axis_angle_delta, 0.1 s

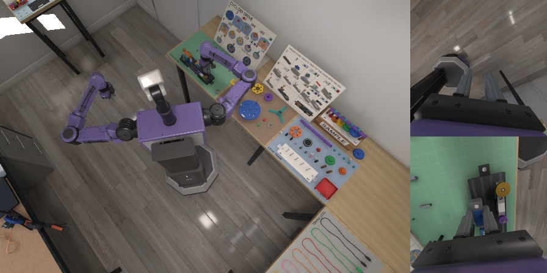R 532 -261 53, 0 1 -100, -54 84 0, 23. L 391 390 110, 0 0 -100, 98 -19 0, 31. Base. Camera -397 -141 1374, 31 -2 -95, -16 -99 -4

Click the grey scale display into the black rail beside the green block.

right position: -0.6 -0.3 -0.2; rotation: -1.00 0.07 0.00 0.5; gripper: 1.4
left position: 0.0 0.0 0.0; rotation: -0.20 0.54 0.82 0.1; gripper: 3.2
base: 0.0 0.0 0.0
